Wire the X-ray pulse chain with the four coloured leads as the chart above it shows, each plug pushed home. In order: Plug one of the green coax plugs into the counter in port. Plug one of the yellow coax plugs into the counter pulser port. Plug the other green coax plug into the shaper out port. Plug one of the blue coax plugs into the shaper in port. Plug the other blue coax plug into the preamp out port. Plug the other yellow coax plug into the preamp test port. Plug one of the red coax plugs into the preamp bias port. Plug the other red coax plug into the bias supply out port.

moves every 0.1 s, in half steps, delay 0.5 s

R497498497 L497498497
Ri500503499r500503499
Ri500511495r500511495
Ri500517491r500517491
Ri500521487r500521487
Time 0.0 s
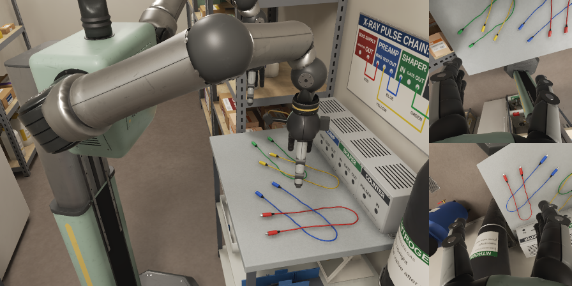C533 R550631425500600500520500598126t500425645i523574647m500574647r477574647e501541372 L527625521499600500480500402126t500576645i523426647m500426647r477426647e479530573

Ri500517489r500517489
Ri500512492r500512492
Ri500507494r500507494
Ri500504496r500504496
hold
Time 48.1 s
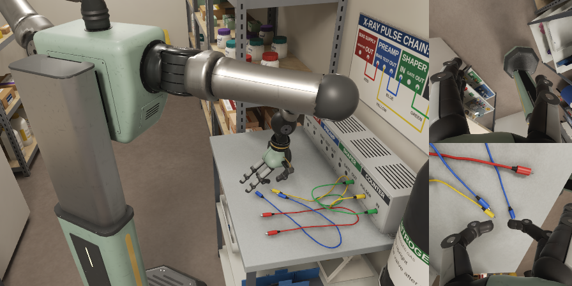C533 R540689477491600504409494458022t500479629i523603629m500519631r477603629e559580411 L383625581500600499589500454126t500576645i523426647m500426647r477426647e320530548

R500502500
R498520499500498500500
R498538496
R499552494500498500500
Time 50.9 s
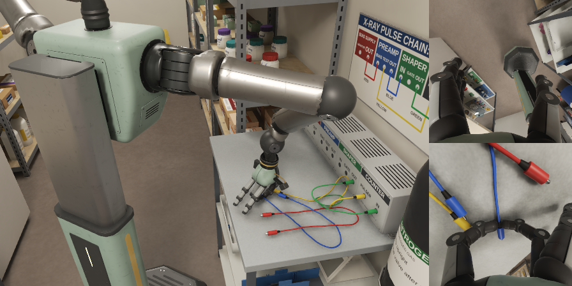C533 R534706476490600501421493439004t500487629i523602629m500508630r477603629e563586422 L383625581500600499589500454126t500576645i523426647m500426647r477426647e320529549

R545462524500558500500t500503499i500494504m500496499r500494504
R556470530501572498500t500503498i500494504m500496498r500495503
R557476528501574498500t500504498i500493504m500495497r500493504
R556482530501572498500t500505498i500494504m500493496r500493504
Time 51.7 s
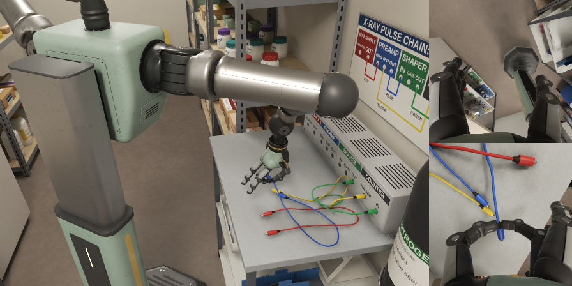C533 R543691481492600505404494473002t500487629i523589640m500507630r477589639e561581415 L383625581500600499589500454126t500576645i523426647m500426647r477426647e320529549

R557498531501572496500m500493496
R557500528501572496500t500504498i500502499m500495497r500503499
R557500528500572497500i500505498r500506497e513500541
R559502529500574497500i500507497r500507496
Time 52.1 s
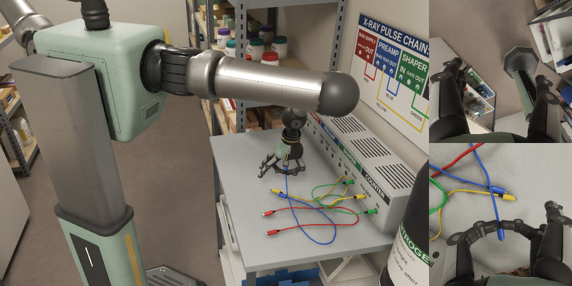C533 R556688488497599510404494527001t500488629i523581644m500506630r477582643e561581416 L383625581500600499589500454126t500576645i523426647m500426647r477426647e320529549

R560502531500570497500i500506497r500506497
R556516522498554499500
R555528518500534497500i500503498r500503498
R544532510501516498500
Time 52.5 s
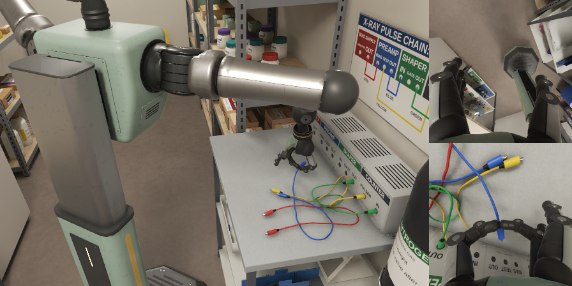C533 R570688496505599509438496578001t500488629i523580644m500506630r477580644e564582425 L383625581500600499589500454126t500576645i523426647m500426647r477426647e320530548

R530528504
R516514503
R506504499t500503499i500499501m500495498r500499501
Ri500499500m500496498r500500501
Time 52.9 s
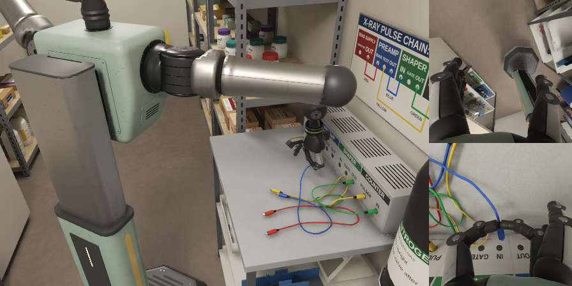C533 R584691502509599505479497598001t500488629i523586641m500507630r477587641e566585435 L383625581500600499589500454126t500576645i523426647m500426647r477426647e319530548

hold
Ri500501500
hold
R501496498500502500500
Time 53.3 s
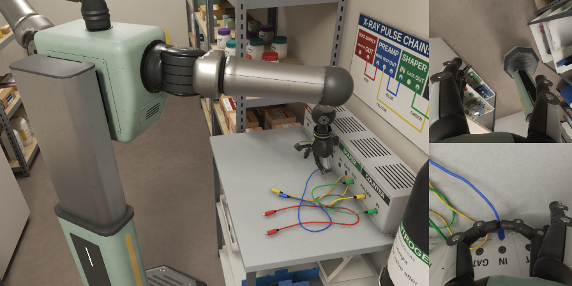C533 R590696503509599505483497599001t500488629i523588640m500507630r477587640e566586438 L383625581500600499589500454126t500576645i523426647m500426647r477426647e319530548

R516486500499502504500i500500499r500500499
R530478501498500509500i500502498
R529484503
R517498501i500500499
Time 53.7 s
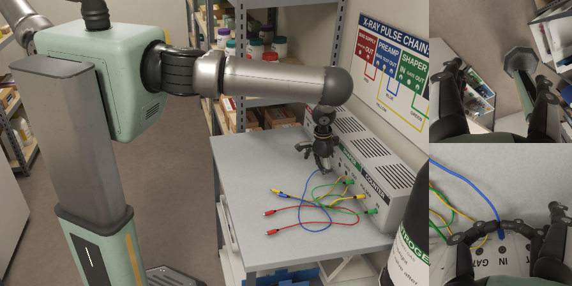C533 R590696503510599505483496598001t500488629i523587640m500507631r477588640e566586438 L383625581500600499589500454126t500576645i523426647m500426647r477426647e319530548

R510504500
R506504499
R506502499
R504500501501500498500
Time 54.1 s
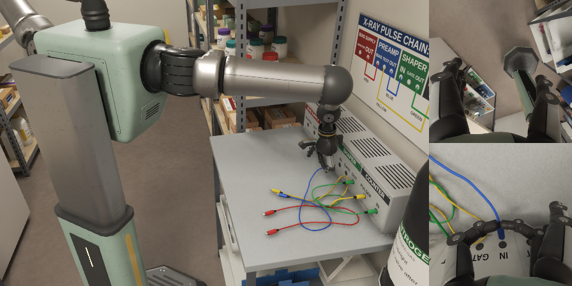C533 R593694503506600504484497599001t500488629i523588640m500507631r477587640e566586439 L383625581500600499589500454126t500576645i523426647m500426647r477426647e319530548

R505496504502500491500
R506494505503500484500i500500501m500495497r500500501
R511494506t500504498i500499501m500494497r500498502
R513494506t500505497i500497502m500493496r500496503
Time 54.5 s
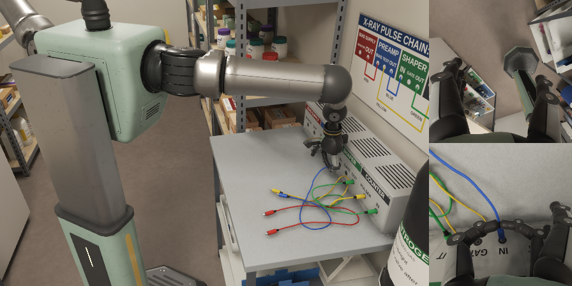C533 R596694503506600504484497599001t500488629i523588639m500507631r477587640e566586441 L383625581500600499589500454126t500576645i523426647m500426647r477426647e319530548

R515494507i500494503r500494503
R516492505503500497500t500506496m500492495r500495503
R517492501t500507496i500495503m500491495r500495502
R518494497i500496502r500495502
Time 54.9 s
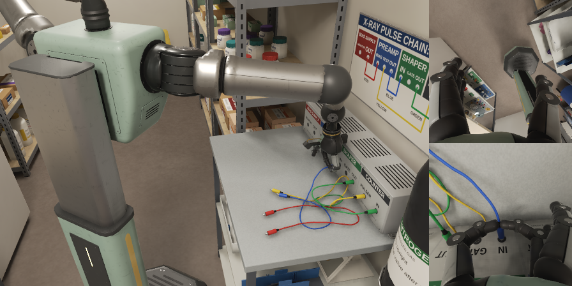C533 R597694504512599505483497599002t500487630i523589639m500507631r477588640e566586440 L383625581500600499589500454126t500576645i523426647m500426647r477426647e319530548

R514498499i500496502r500497501
R510500500i500496502r500498501
R503498500
R498498499
